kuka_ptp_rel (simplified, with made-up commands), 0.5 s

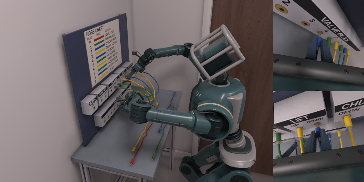R joints 125 47 -111 98 -97 61 -124, 595 -215 1051, 68 8 -73, 2 -100 -9, 13. L joints 103 19 -112 95 -134 38 -59, 593 -45 910, 68 -45 -58, 0 -79 61, 13. Torso joints 282. Base. Camera 69 1068 1618, 32 -84 -44, -94 -33 -5

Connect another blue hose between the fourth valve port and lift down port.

R: PTP_REL {A1 -1.72, A2 -1.53, A3 0.00, A4 -3.23, A5 -2.31, A6 -2.53, A7 -0.22}
R: GRIP(0.3)
L: PTP_REL {A1 -0.96, A2 -0.92, A3 -0.09, A4 -4.47, A5 -0.96, A6 -1.20, A7 -1.19}
L: GRIP(0.4)
SET_base({forward -0.4, left 0.0, turn_left -0.02})
